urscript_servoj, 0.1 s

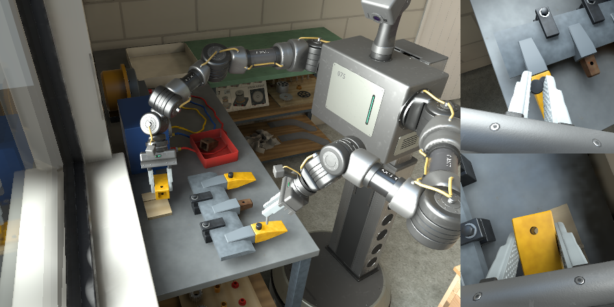R joints 94 17 -117 49 -44 36 -114, 730 -166 87, 15 47 -87, 95 -32 0, 44. L joints 88 41 -81 125 -67 -22 -55, 534 138 163, 46 -41 -79, -68 -74 0, 16. Torso joints 739. Base. Camera 1033 759 934, -41 -69 -59, -87 50 2
servoj([1.6424, 0.2987, -2.0373, 0.8477, -0.7743, 0.6218, -1.9981]) # right
rq_move(153) # right
servoj([1.5290, 0.7221, -1.4217, 2.1787, -1.1642, -0.3777, -0.9524]) # left
rq_move(217) # left
set_torso([0.739])
set_base([0.000, 0.000, 0.0000])

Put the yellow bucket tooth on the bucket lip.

servoj([1.6710, 0.4378, -1.8688, 1.2349, -0.8402, 0.2897, -1.7317]) # right
rq_move(177) # right
servoj([1.5284, 0.7247, -1.4216, 2.1817, -1.1638, -0.3790, -0.9522]) # left
rq_move(253) # left
set_base([0.000, 0.000, 0.0003])
